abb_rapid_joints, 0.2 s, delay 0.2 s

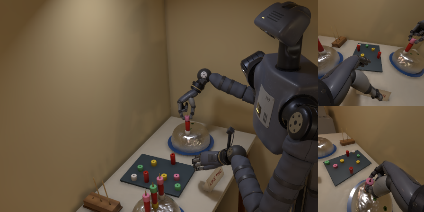R joints -27 30 52 109 77 -82 -15, 315 -481 989, 3 41 -91, 100 -7 0, 10, tips 15 28 124, 15 63 125, 7 44 69, -10 41 61, -22 40 55. L joints 22 11 -87 111 -11 -58 100, 271 -198 926, -15 -65 -75, -98 22 0, 96, tips 15 12 123, 21 -106 124, 4 -106 125, -13 -107 122, -28 -104 102. Torso joints 827. Camera 559 1065 1907, -6 -88 -48, -99 11 -7
T_ROB_R: MoveAbsJ [-27.4,30.2,52.0,109.3,76.6,-81.8,-14.6], vmax, fine, tool0;
T_ROB_R: g_MoveTo 10.0;
T_ROB_R: Set_thumb [15.4,28.1,124.1];
T_ROB_R: Set_index [15.4,62.6,125.1];
T_ROB_R: Set_middle [6.8,43.6,69.0];
T_ROB_R: Set_ring [-10.3,40.6,60.8];
T_ROB_R: Set_little [-21.6,40.4,55.0];
T_ROB_L: MoveAbsJ [22.4,11.5,-86.7,111.1,-11.1,-58.1,100.1], vmax, fine, tool0;
T_ROB_L: g_MoveTo 96.0;
T_ROB_L: Set_thumb [15.1,12.0,123.1];
T_ROB_L: Set_index [21.1,-105.7,124.2];
T_ROB_L: Set_middle [4.0,-106.2,125.3];
T_ROB_L: Set_ring [-12.5,-106.9,121.5];
T_ROB_L: Set_little [-28.1,-104.4,102.2];
Set_torso [827.4];

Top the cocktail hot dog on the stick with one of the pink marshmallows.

T_ROB_R: MoveAbsJ [-27.4,30.3,52.1,109.2,76.7,-81.9,-14.6], vmax, fine, tool0;
T_ROB_R: g_MoveTo 15.6;
T_ROB_R: Set_thumb [15.3,23.5,124.2];
T_ROB_R: Set_index [15.4,66.2,125.4];
T_ROB_R: Set_middle [6.8,43.6,70.0];
T_ROB_R: Set_ring [-10.4,40.7,60.7];
T_ROB_R: Set_little [-21.1,40.4,54.9];
